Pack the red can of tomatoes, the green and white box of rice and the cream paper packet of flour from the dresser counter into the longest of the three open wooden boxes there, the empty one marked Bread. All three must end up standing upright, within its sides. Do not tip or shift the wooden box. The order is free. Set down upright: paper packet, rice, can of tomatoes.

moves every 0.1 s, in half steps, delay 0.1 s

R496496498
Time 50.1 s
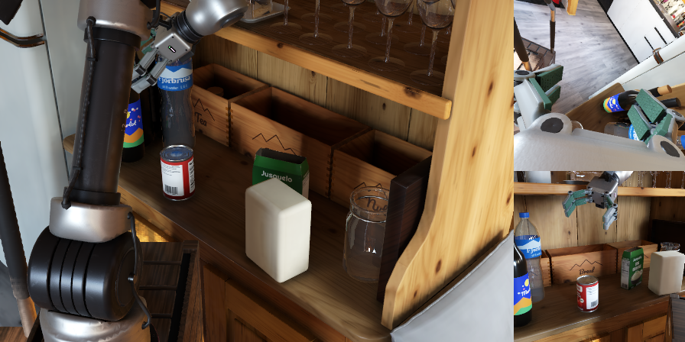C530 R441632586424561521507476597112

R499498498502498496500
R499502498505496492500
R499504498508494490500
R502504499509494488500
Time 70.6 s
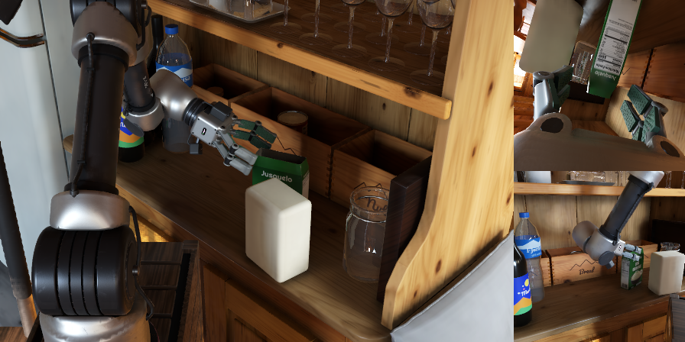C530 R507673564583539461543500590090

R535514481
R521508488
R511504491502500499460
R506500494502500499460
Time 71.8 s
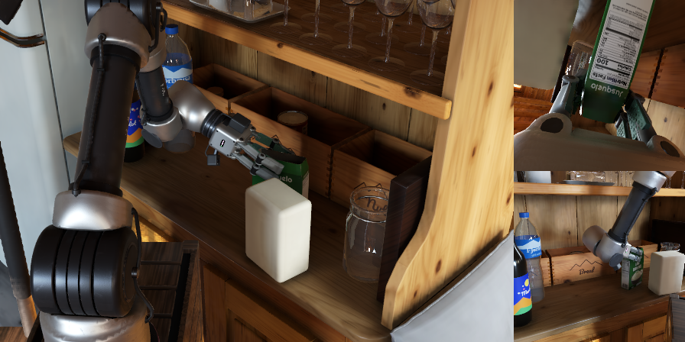C530 R515677560583539461543500590047

R497494499
R497478499500498500500
R498458504501494497500
R494434522500482496500
R492418545499470494500
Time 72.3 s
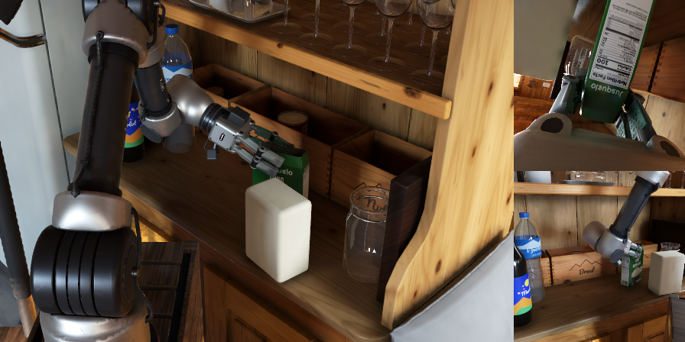C530 R515672561585538464539500592047

R489412563499460491500
R487418568497456488500
R486430567496458486500
R486444562497464488500
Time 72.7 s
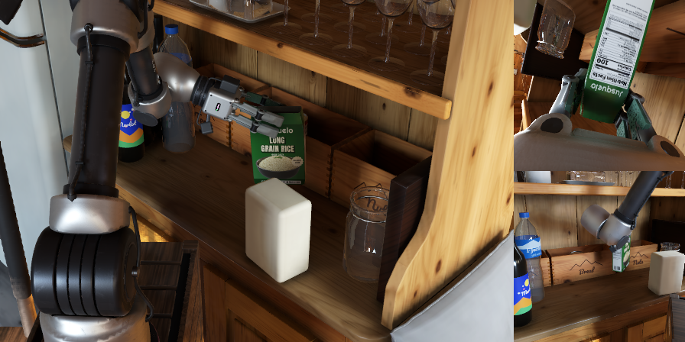C530 R513655575594532489512500599047

R488460547498474489500
R492470533499482491500
R496480521501488495500
R496486512501492497500
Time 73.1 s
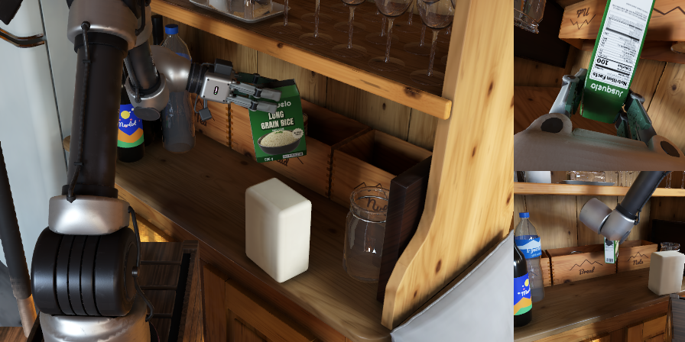C530 R511647585597526505494501600047

R496492505
hold
R499496498
hold
R497494499501498497500
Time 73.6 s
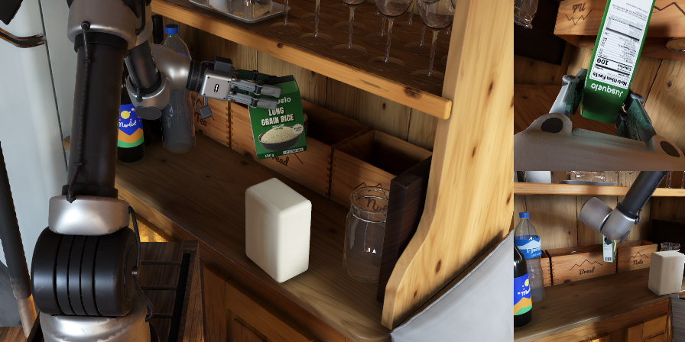C530 R511647586596525508492501600047

R497488514500492496500
R494482529501486495500
R494480541501482495500
R494482545502480496500
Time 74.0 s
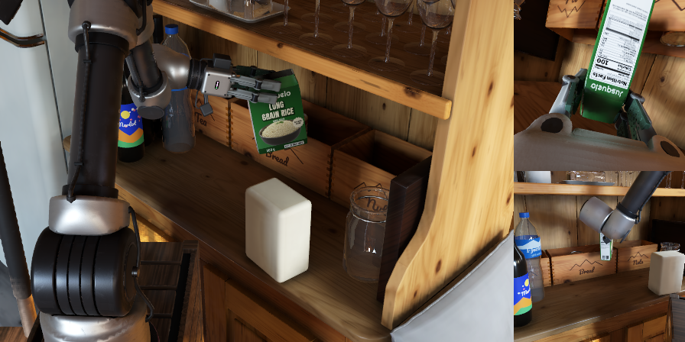C530 R511645591596522515485500599047

R496484551502476496500
R496484556502474496500
R497484558502474496500
R495486559502474496500
